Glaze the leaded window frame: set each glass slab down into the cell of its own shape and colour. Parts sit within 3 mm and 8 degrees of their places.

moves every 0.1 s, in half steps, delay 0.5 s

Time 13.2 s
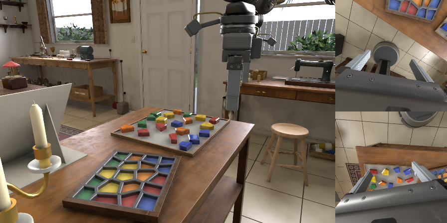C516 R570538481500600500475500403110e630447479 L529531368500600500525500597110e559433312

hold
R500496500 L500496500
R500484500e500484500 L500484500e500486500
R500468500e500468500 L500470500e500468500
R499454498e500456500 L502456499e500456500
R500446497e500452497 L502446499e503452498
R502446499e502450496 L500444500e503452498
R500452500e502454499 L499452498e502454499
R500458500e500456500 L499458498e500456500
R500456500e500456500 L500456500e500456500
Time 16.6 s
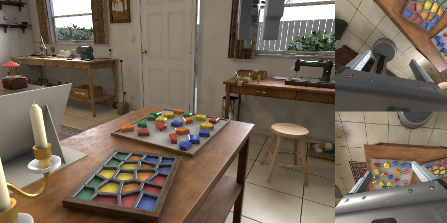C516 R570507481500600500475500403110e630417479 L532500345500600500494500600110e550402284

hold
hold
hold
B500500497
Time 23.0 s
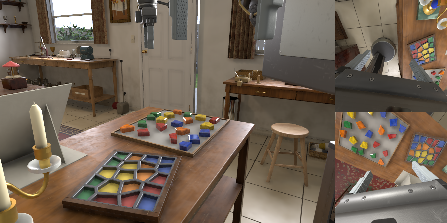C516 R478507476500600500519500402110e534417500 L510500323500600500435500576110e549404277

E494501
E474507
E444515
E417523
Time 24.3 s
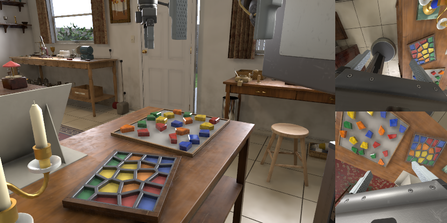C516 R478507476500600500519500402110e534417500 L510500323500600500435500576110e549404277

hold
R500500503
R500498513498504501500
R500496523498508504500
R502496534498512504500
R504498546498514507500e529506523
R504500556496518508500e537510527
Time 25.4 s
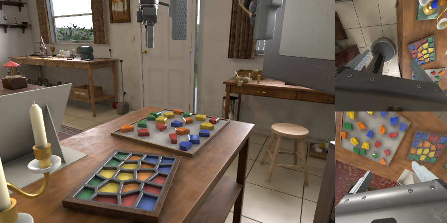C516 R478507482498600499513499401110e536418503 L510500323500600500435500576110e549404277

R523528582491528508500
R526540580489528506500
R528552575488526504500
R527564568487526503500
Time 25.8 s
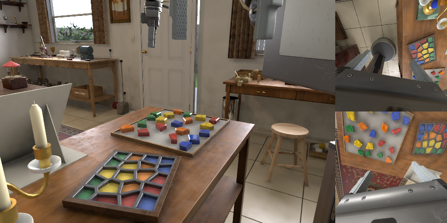C516 R480507495491600495499495400110e544422509 L510500323500600500435500576110e549404277

R527576558487524500500e533576540
R525586547487522500500e523588538
R521594532486518499500e516590533
R515598519486514496500e503588526
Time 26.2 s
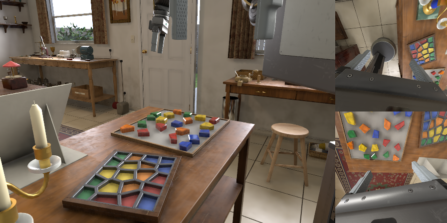C516 R485516513485598489478486403110e557434522 L510500323500600500435500576110e549404277

R508602507488510494500e491588520
R499602493489508493500e481586515
R493600482491504492500e468582508
R487592474495500491500e458574503
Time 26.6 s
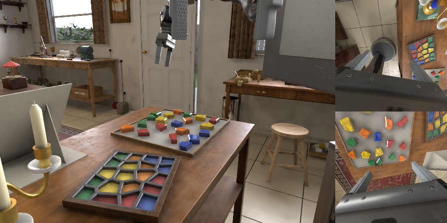C516 R490533523482597482464476410110e563451529 L510500323500600500435500576110e549404277

R482584471498496491500e452564498
R476574468501494492500e446554490
R472564469502490493500e443546487
R467550472505488493500e441538484
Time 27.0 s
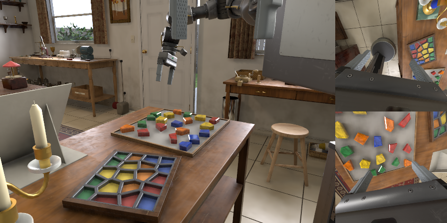C516 R490553523485596474458470414110e559468533 L510500323500600500435500576110e549404277

R466540476508488494500e437526479 Le494498499
R462530482511488494500e437514479
R459518487515488496500e438502478
R459508494516488497500e441496478
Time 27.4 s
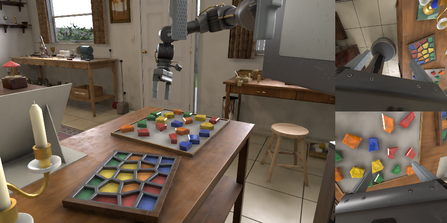C516 R485569517492596473460472413110e548480531 L510500323500600500435500576110e550404277

R464500501516490497500e451490478
R467496506516490497500e451486478
R466492509516490500500e461484480
R469488512514492501500e469484484
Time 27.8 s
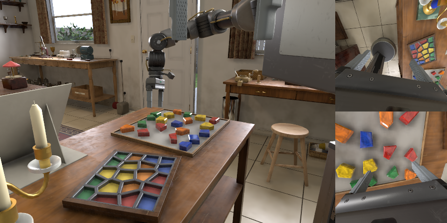C516 R479575513497597478466478409110e539484528 L510500323500600500435500576110e549404277

R473484511513494500500e472484484
R479484512513496500500e477484485
R483486511510496500500e481488487
R488490507506496501500e490492490
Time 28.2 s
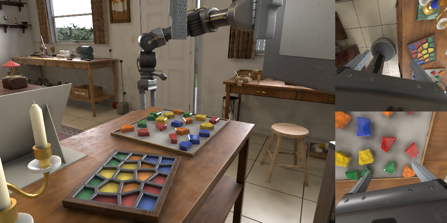C516 R472575514500599489472489405110e528482523 L510500323500600500435500576110e549404277

R494494505503498500500e495496497
R497498503503500500500e496496498
R498498501
hold
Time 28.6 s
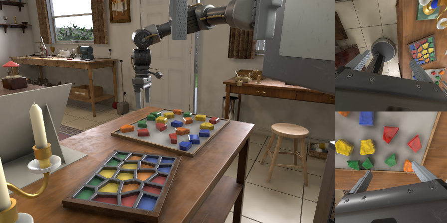C516 R466572516500600498476498403110e522479520 L510500323500600500435500576110e549404277

hold
hold
R502524499500500500460
R503548500498500501460
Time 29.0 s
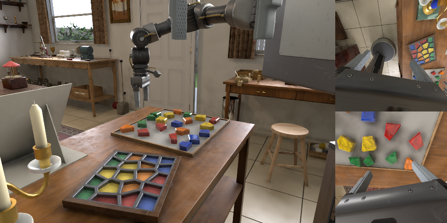C516 R465571517500600500477500403110e521478519 L510500323500600500435500576110e549404277

R503572500498500501460
R503576500500500500464
R503554500
hold
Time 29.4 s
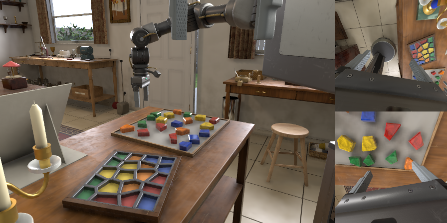C516 R465573517500600500477500403110e520478519 L510500323500600500435500576110e549404277

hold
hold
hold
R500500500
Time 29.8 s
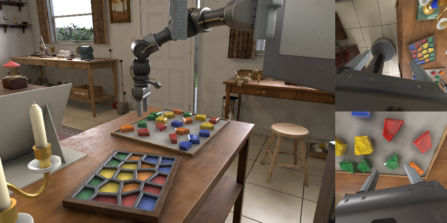C516 R465586517501600500477500403065e517484517 L510500323500600500435500576110e549404277

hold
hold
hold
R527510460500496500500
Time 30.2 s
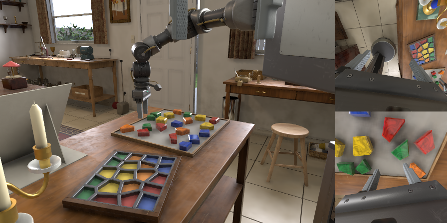C516 R466586517500600500477500403065e517484517 L510500323500600500435500576110e549404277

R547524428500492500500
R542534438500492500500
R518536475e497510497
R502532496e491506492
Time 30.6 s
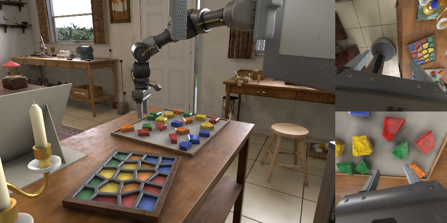C516 R465586517500600500477500403065e517484517 L510500323500600500435500576110e549404277

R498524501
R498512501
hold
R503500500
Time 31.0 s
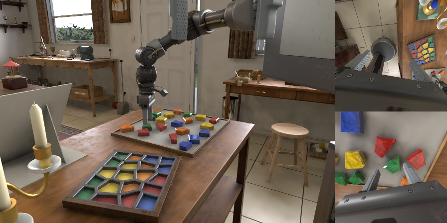C516 R472592507500600500482500402065e520486518 L510500323500600500435500576110e549404277

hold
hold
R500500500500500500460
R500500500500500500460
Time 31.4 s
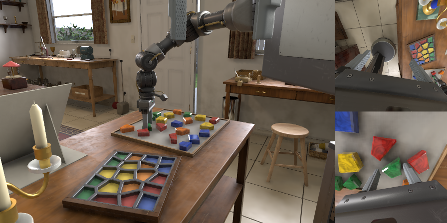C516 R472596507500600500482500402065e518487517 L510500323500600500435500576110e549404277

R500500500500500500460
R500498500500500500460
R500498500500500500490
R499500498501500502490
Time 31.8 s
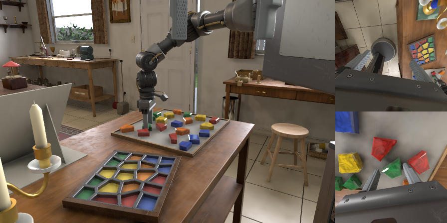C516 R472596507500600500482500402065e519487517 L510500323500600500435500576110e549404277

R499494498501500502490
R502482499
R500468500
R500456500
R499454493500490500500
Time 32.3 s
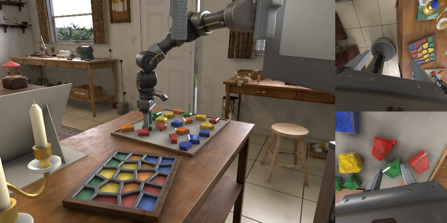C516 R472596507500600500482500402051e519487517 L510500323500600500435500576110e549404277

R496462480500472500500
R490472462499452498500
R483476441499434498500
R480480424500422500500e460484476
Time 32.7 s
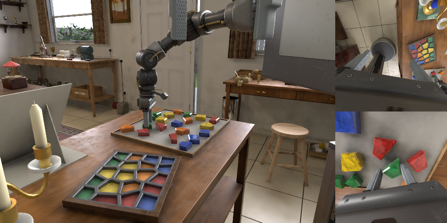C516 R472593507499600500482500402051e520485518 L510500323500600500435500576110e549404277

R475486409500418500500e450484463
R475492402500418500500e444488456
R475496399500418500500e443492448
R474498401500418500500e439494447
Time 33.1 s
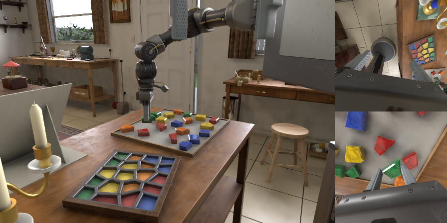C516 R471584502500600500505500400051e519482518 L510500323500600500435500576110e549404277

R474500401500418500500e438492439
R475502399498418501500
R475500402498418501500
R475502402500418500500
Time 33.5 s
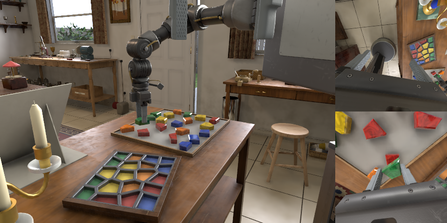C516 R467582486500600500552500415051e511480512 L510500323500600500435500576110e549404277

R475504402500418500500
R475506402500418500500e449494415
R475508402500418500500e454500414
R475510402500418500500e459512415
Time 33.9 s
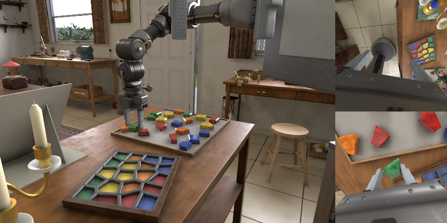C516 R461582466500600500591500458051e499478500 L510500323500600500435500576110e549404277

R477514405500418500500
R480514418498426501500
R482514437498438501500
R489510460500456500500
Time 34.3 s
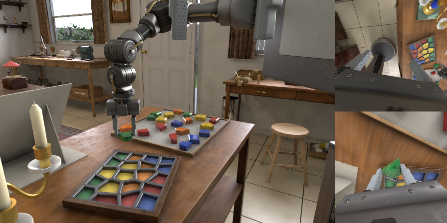C516 R456583446500600500599500514051e489478484 L510500323500600500435500576110e549404277

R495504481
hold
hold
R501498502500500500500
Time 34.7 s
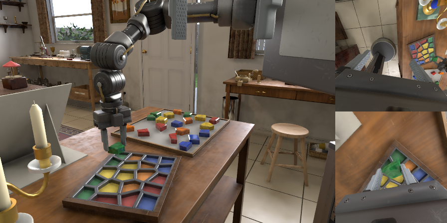C516 R451586426500600500572500569051e480480464 L510500323500600500435500576110e549404277

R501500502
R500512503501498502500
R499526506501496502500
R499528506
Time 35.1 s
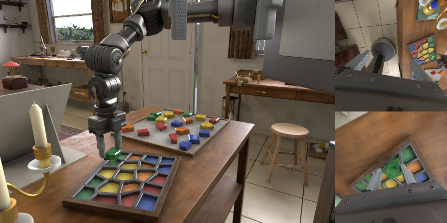C516 R450587422501600500562500578051e480481461 L510500323500600500435500576110e549404277

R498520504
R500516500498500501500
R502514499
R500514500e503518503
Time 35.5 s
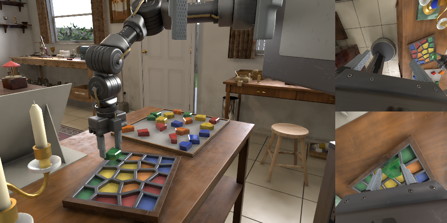C516 R450588422500600500562500579051e480481461 L510500323500600500435500576110e549404277

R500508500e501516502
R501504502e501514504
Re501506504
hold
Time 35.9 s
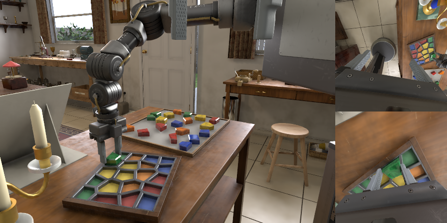C516 R450593423500600500560500580051e480485461 L510500323500600500435500576110e549404277

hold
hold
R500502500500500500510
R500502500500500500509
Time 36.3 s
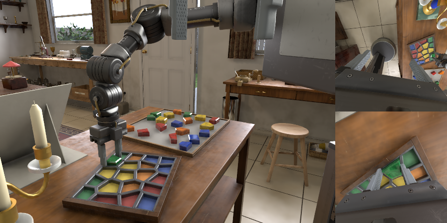C516 R450595423500600500560500580051e480488461 L510500323500600500435500576110e549404277

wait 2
R500494500
R500484500
R500472500502500499500
R500460500
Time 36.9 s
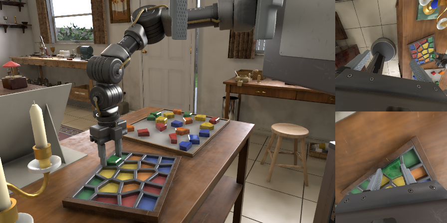C516 R450595423500600500560500580054e480488461 L510500323500600500435500576110e549404277

R505460506
R512470521500498500500
R524482542500494500500
R537486565500492500500
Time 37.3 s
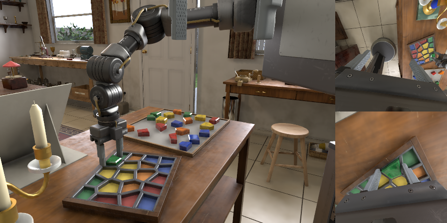C516 R450593423500600500560500580060e480486462 L510500323500600500435500576110e549404277

R548488588500492500500
R556492601500492500500e547498606
R560496609500490500500
R562498612500490500500
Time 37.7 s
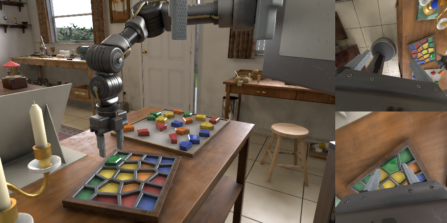C516 R451587425500600500560500580060e481482465 L510500323500600500435500576110e549404277

R562500609499490498500e576504603
R562500609499492498500e585514601
R562500609500492500500e587508592
R563500613502492499500
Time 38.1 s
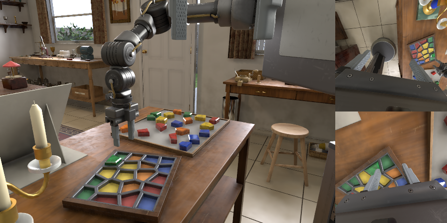C516 R459584441500600500555500583060e487480482 L510500323500600500435500576110e549404277

R562500612502490499500
R562502609500490500500
R562500609500490500500
R564500611500492500500
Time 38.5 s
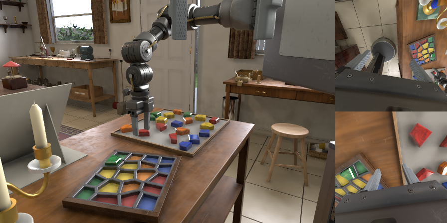C516 R473584466500600500549500587060e507481508 L510500323500600500435500576110e549404277

R561500610500492500500
R561500610500492500500
R561500610502490499500
R562502609502490499500
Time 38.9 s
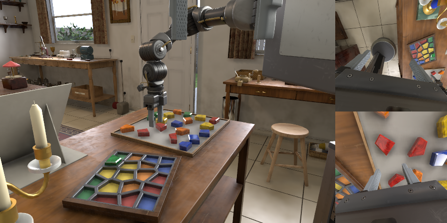C516 R484584485500600500544500590060e522481520 L510500323500600500435500576110e549404277

R562502609501490502500
R562502609501492502500
R561504607500492500500
R559506604502490499500
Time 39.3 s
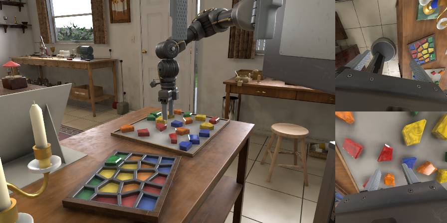C516 R497584508500600499538501592060e544482530 L510500323500600500435500576110e549404277

R551506592502490499500
R539504571
R525504547501496502500
R512502521
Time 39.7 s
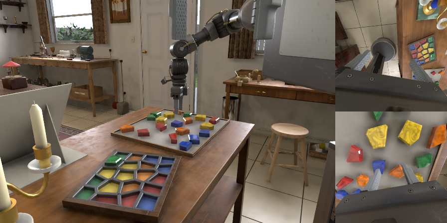C516 R510585530500600500532500595060e562483533 L510500323500600500435500576110e549404277

hold
hold
hold
hold
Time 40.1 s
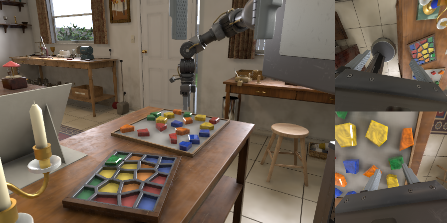C516 R521586550500600500526500596060e569482534 L510500323500600500435500576110e549404277

R497516500499500498500e490512498
R496532498e476510499
R496540498e466500499
R499536498
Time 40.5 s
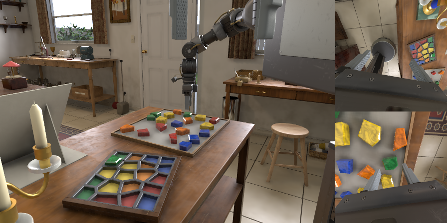C516 R522586551499600500525500597060e570482534 L510500323500600500435500576110e549404277

R500528500500502500500
R499518498
R502510499
hold
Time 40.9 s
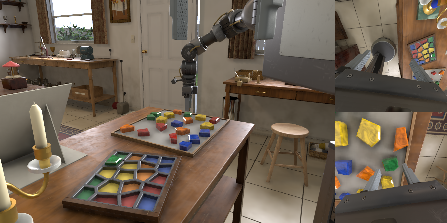C516 R521590551500600500525500597060e566483534 L510500323500600500435500576110e549404277

hold
hold
R500498500500500500460
R500498500500500500460
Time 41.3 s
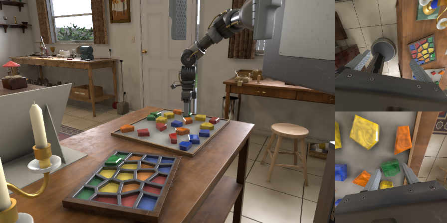C516 R521595551500600500526500596060e562483533 L510500323500600500435500576110e549404277

R500500500500500500460
R500500500500500500490
R500494500500500500490
R500482500501500502490
R502468499
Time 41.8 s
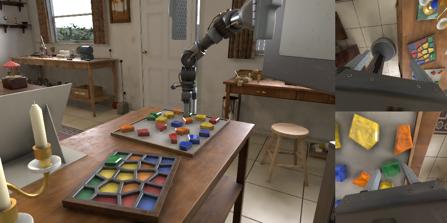C516 R521596551500600500526500596054e562483533 L510500323500600500435500576110e549404277

R500456497
R498454491
R490460478
R478470456
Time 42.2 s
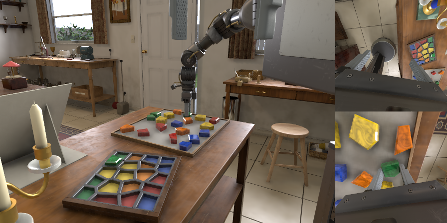C516 R521595551500600500526500596045e563483534 L510500323500600500435500576110e549404277

R466474432
R457480412
R451486395
R447494386
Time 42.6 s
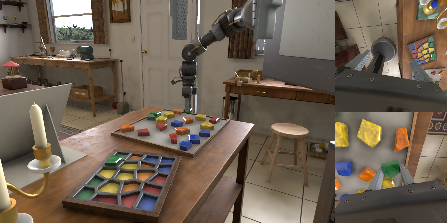C516 R521588551499600500526500596045e568482534 L510500323500600500435500576110e549404277

R447498383
R445498385
R447498386
R447498386
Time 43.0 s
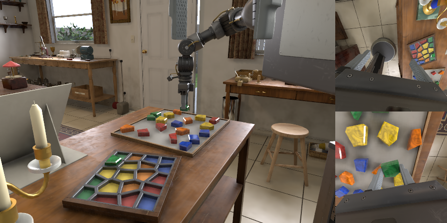C516 R514582536499600501526500596045e565481534 L510500323500600500435500576110e549404277

R447500383
R447500383500498500500e393504460
R445500385
R444498386
